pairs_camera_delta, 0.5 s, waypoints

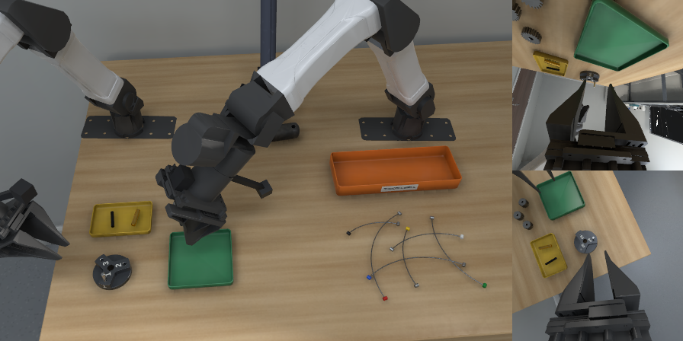R -304 119 783, 59 65 48, -17 68 -72, 24. L -110 100 847, -61 68 40, 35 68 -64, 38. Camera 777, -1 -65 -76

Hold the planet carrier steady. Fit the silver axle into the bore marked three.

R: position x=+18 y=+20 z=+17 rotation rx=+2.4 ry=+0.1 rz=+0.6 | L: position x=-48 y=+11 z=-5 rotation rx=+0.2 ry=-1.4 rz=+1.7
